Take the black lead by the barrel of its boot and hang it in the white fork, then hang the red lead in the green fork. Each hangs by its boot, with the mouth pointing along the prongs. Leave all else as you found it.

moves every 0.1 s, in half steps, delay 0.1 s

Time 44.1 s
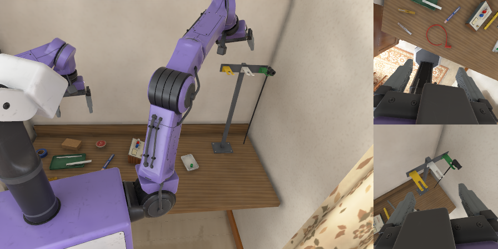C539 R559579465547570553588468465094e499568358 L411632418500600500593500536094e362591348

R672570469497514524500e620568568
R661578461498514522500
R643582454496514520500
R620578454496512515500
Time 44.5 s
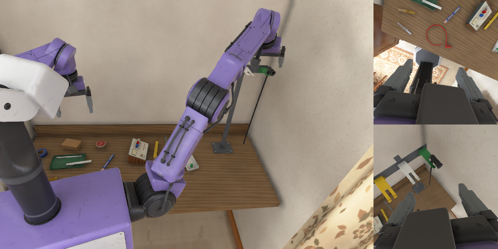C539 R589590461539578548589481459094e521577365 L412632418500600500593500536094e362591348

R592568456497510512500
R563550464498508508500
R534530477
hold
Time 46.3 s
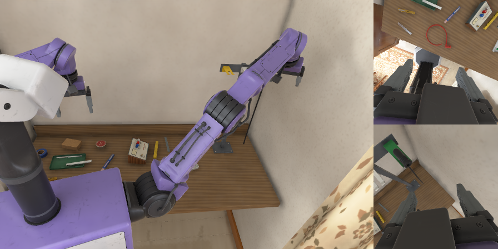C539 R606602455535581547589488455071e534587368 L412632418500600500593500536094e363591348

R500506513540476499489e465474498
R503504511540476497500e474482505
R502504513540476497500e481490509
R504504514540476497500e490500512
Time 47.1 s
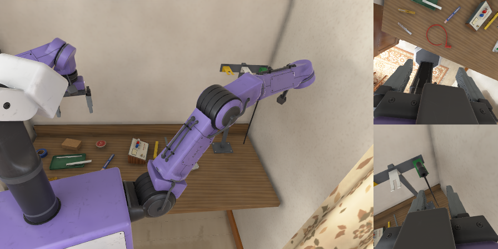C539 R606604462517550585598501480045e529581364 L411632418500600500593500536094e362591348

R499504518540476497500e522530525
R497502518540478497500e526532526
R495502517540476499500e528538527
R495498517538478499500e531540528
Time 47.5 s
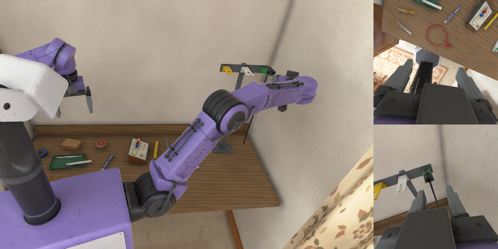C539 R606605466505528596600502494045e533584364 L411632418500600500593500536094e362591348

R493498517538478499500e533544528
R491498522536480498500e532550532
R493500525532480499500e531558538
R494500519521486498500e519546537
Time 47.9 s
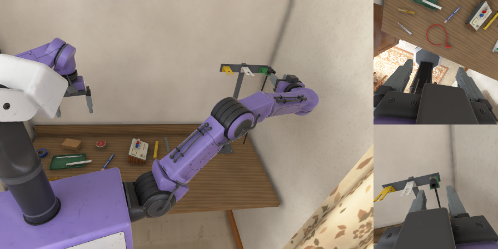C539 R605604470492507599600501507045e539590366 L411632418500600500593500536094e362591348

hold
hold
R497500497502500501500
R497500495
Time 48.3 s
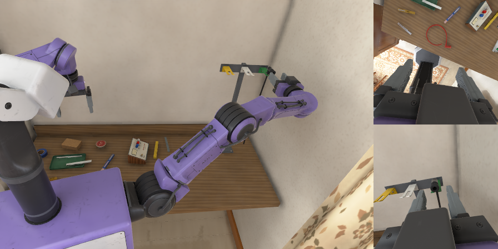C539 R604605472488500599599500512045e542595368 L412632418500600500593500536094e362591348

hold
R500502500
R498500514
R494498529e487526550
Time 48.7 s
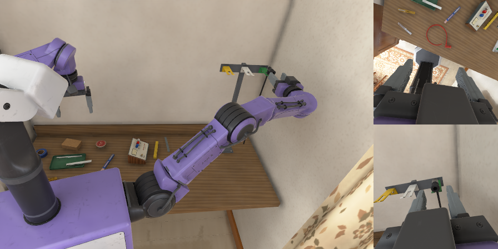C539 R604605473488500599599500512045e542595368 L411632418500600500593500536094e362591348

R489498545
R487498550
R490500543
R494500527500500500500
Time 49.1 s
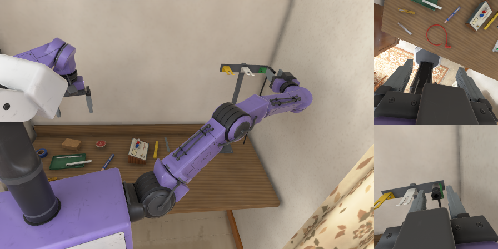C539 R602604481488500599599500512045e542599374 L411632418500600500593500536094e363591348

hold
hold
hold
R497500495500500500460
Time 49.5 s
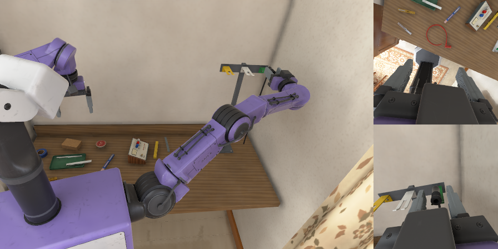C539 R602604484488500599599500512045e542602376 L412632418500600500593500536094e363591348

R497500495500500500460
R497502495500500500460
hold
hold
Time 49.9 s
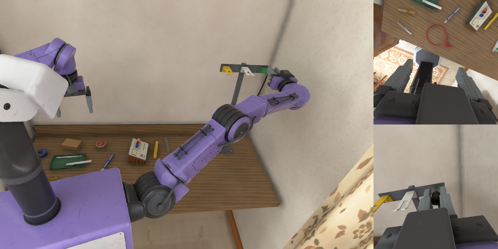C539 R602604484488500599599500512020e542602376 L411632418500600500593500536094e363591348

hold
hold
hold
hold
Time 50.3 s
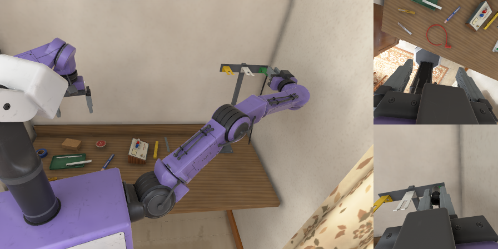C539 R602604484488500599599500512020e542602376 L411632418500600500593500536094e363591348

hold
hold
hold
hold
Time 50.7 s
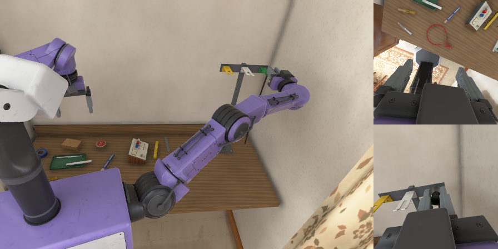C539 R602604484488500599599500512020e542602376 L411632418500600500593500536094e363591348

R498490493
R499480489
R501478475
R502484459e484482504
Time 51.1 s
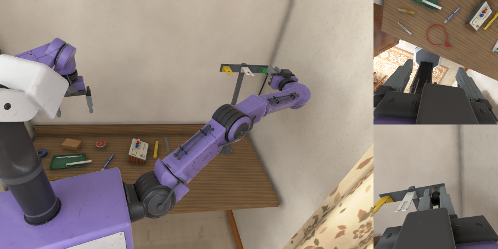C539 R602603483488500599599500512020e542602376 L412632418500600500593500536094e363591348

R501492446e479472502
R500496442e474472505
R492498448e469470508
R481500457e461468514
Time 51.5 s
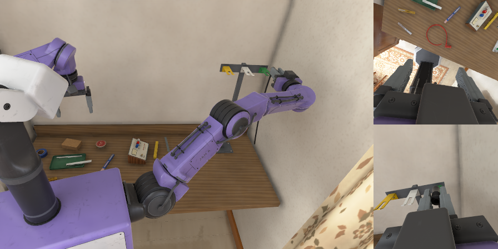C539 R603601475488500599599500512020e540596373 L411632418500600500593500536094e363591348

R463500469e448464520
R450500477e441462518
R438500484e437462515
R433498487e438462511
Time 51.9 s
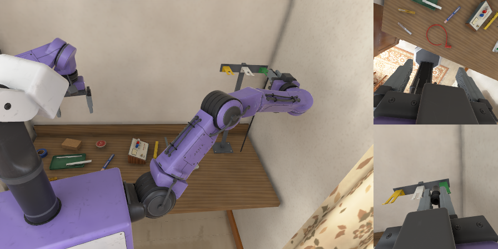C539 R597601470488500599599500512020e533589373 L412632418500600500593500536094e363591348

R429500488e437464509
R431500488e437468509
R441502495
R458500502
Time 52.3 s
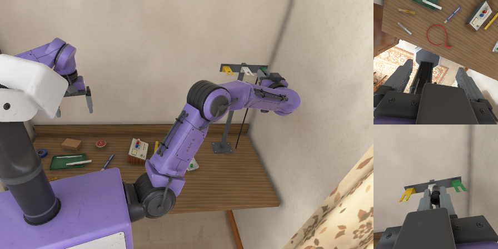C539 R585601469488500599599500512020e523581371 L411632418500600500593500536094e363591348

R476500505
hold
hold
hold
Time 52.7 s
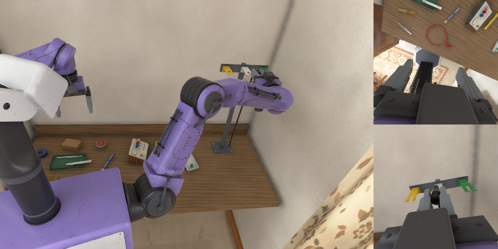C539 R581601470488500599599500512020e518579371 L411632418500600500593500536094e363591348

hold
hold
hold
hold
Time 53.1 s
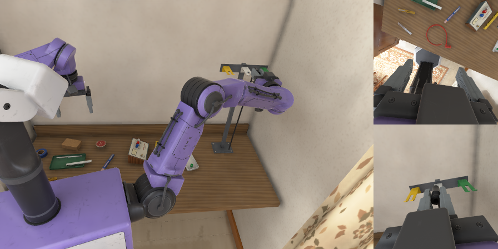C539 R581601470488500599599500512020e518579371 L411632418500600500593500536094e363591348

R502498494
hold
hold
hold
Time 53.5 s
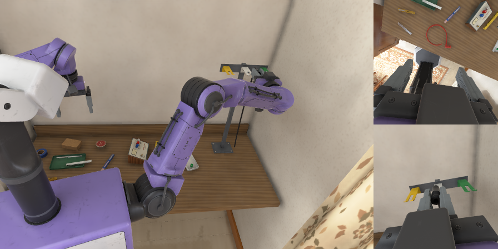C539 R581601470488500599599500512020e518579371 L411632418500600500593500536094e363591348

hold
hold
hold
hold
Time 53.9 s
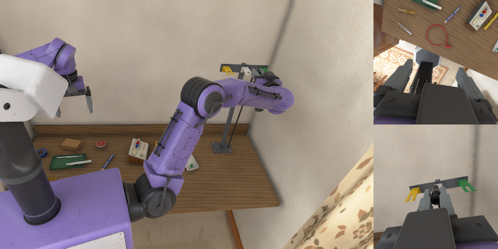C539 R581601470488500599599500512020e518579371 L411632418500600500593500536094e363591348

hold
hold
hold
hold
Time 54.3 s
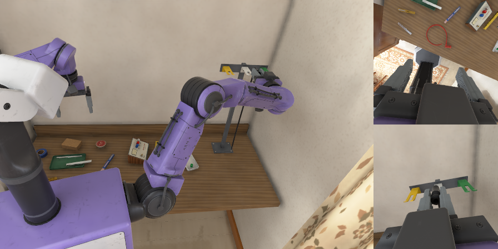C539 R581601470488500599599500512020e518579371 L411632418500600500593500536094e363591348

hold
hold
hold
hold
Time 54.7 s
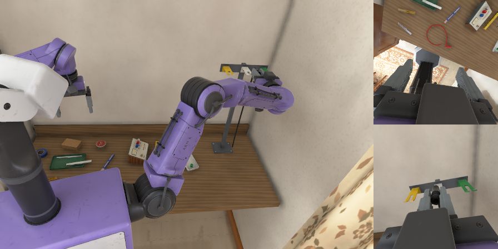C539 R581601470488500599599500512020e518579371 L411632418500600500593500536094e363591348

hold
hold
hold
hold
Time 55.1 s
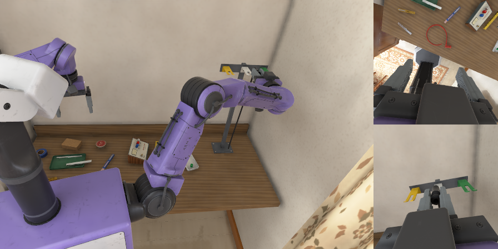C539 R581601470488500599599500512020e518579371 L411632418500600500593500536094e363591348

hold
hold
hold
hold
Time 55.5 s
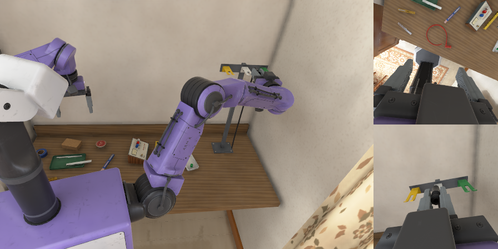C539 R581601470488500599599500512020e518579371 L411632418500600500593500536094e363591348

hold
hold
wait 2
R501500498
R500504506
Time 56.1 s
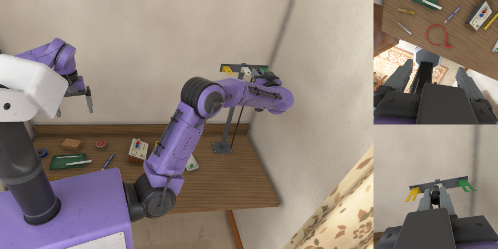C539 R581601470488500599599500512020e518579371 L411632418500600500593500536094e363591348

R501506519
R499506531
R497502539
R495502540
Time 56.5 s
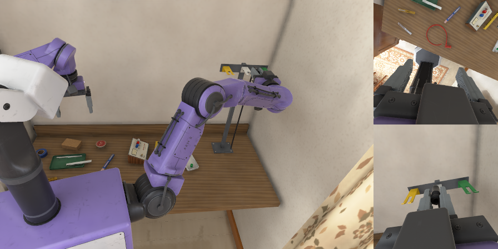C539 R581602474488500599599500512020e519580373 L411632418500600500593500536094e363591348

R495502538
R494504527
R497512516
R499518504
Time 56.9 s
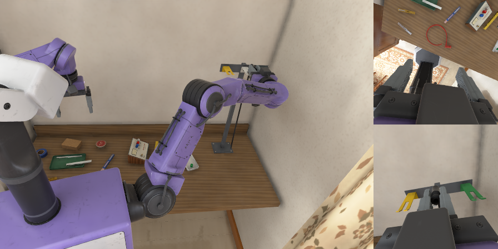C539 R580602480488500599599500512020e520583376 L411632418500600500593500536094e362591348

R501520498
R501514496
hold
hold
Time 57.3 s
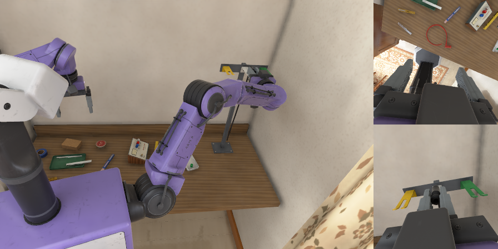C539 R580605481488500599599500512020e521584377 L411632418500600500593500536094e363591348

hold
hold
hold
hold
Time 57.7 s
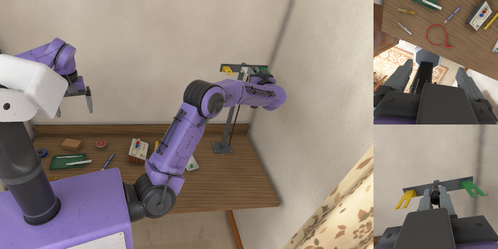C539 R580605481488500599599500512020e521584377 L411632418500600500593500536094e363591348

hold
hold
hold
hold
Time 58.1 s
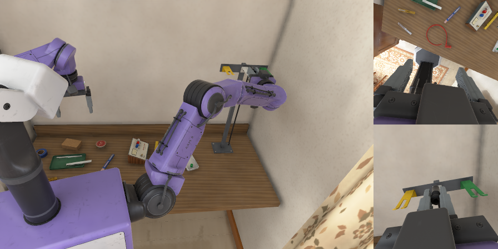C539 R580605481488500599599500512020e521584377 L411632418500600500593500536094e363591348

R499500496500500500517
hold
hold
hold
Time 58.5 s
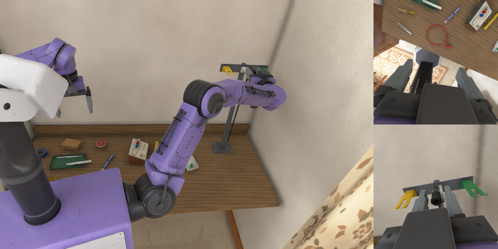C539 R580605481488500599599500512037e520584377 L411632418500600500593500536094e363591348

hold
hold
hold
hold
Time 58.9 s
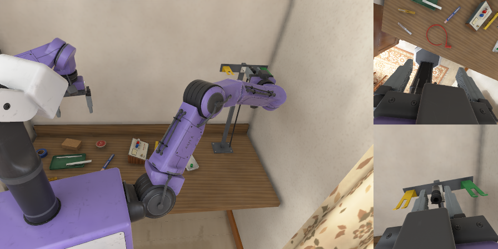C539 R580605481488500599599500512037e520584377 L411632418500600500593500536094e363591348

hold
hold
hold
hold
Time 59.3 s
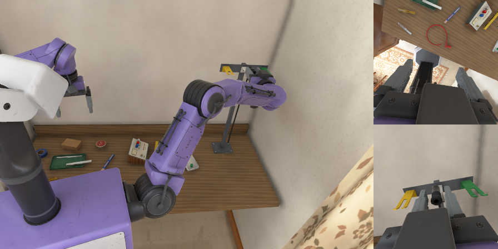C539 R580605481488500599599500512037e520584377 L411632418500600500593500536094e363591348

hold
hold
hold
hold
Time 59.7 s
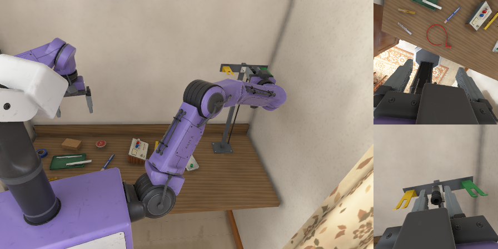C539 R580605481488500599599500512037e520584377 L411632418500600500593500536094e363591348

hold
hold
hold
hold
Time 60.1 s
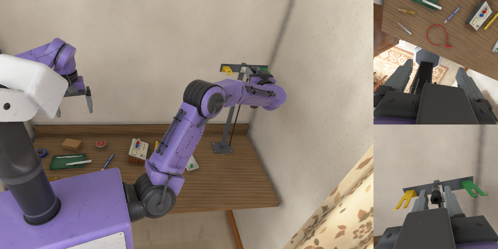C539 R580605481488500599599500512037e520584377 L411632418500600500593500536094e363591348

hold
hold
hold
hold
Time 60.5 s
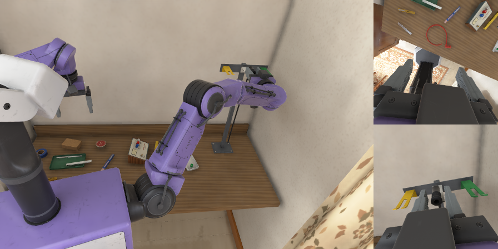C539 R580605481488500599599500512037e520584377 L411632418500600500593500536094e363591348

hold
hold
hold
hold
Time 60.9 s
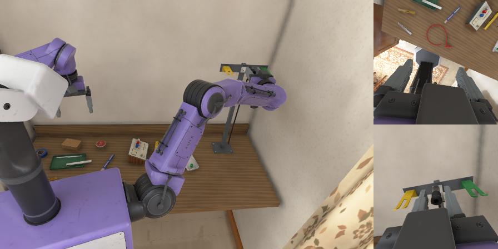C539 R580605481488500599599500512037e520584377 L411632418500600500593500536094e363591348

hold
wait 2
Re501508511
Re510506501
R501500488
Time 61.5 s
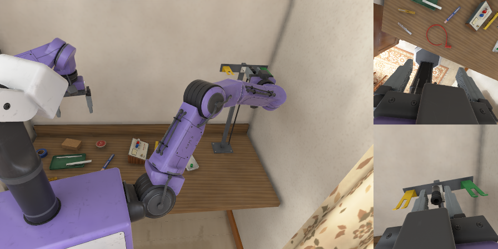C539 R580605481488500599599500512037e521583377 L411632418500600500593500536094e363591348

R503500474
R506502452e487494500
R509502428e486486490
R506510414497502497500e483478480
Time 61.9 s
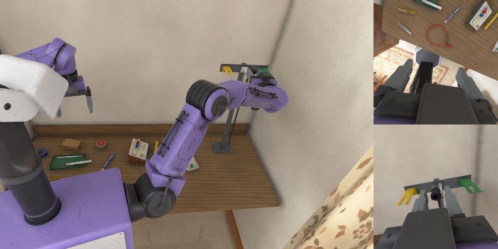C539 R580605476488500599599500512037e522582373 L412632418500600500593500536094e363591348

R502528413491506495500e475476480
R495558426482512491500e449478502
R483592443469522485500
R474616459459530478500
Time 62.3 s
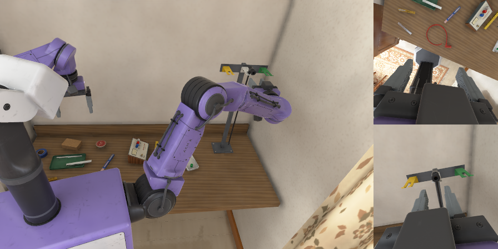C539 R581611463493506600600498507037e519577367 L412632418500600500593500536094e363591348

R463630469453534476500
R456632473455534483500e374520576
R448632472461532499500e387528567
R440628476469530514500e400532556
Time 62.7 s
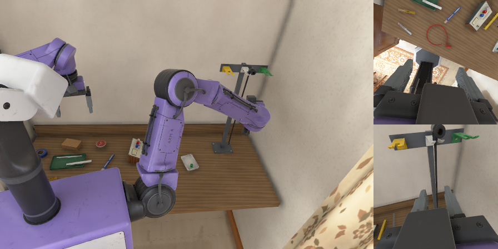C539 R574632458514531594598486490037e501575374 L411632418500600500593500536094e363591348

R435624479473528521500e412532545
R427616485476526526500
R420612489478526531500
R408606494481522538500
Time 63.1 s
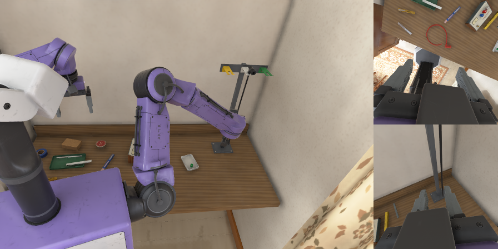C539 R563653455524547585597495475037e487579381 L412632418500600500593500536094e363591348

R399604496485516546500
R392598498487510552500
R390594499490508557500
R387590501489506559500
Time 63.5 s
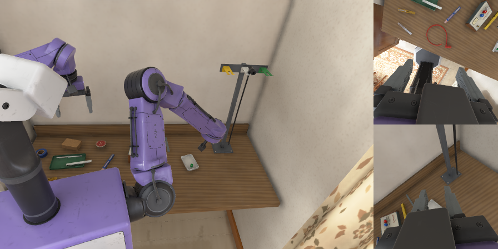C539 R545671455517561578592518465037e481580382 L411632418500600500593500536094e363591348

R384586499489506559500
R378582496488504557500
R375578493486500554500
R374574490485494552500
